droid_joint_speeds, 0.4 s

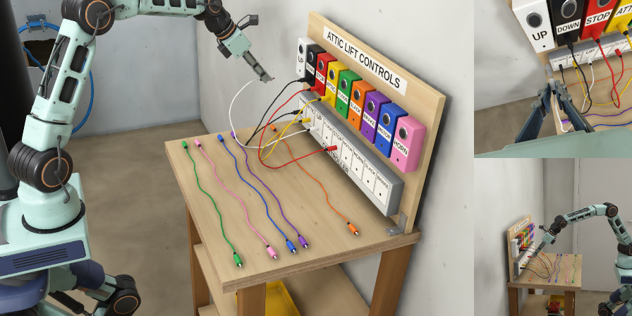R joints -36 28 -11 78 -17 42 37, 678 261 204, 61 0 -79, 0 -100 0, 13. Torso joints 269. Base. Camera 159 -1032 823, 27 79 -55, 95 -32 0

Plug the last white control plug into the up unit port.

[0.22, 0.40, 0.09, -0.63, 0.14, 0.18, -0.22, 1.00, 0.000, 0.000, 0.000, 0.000]
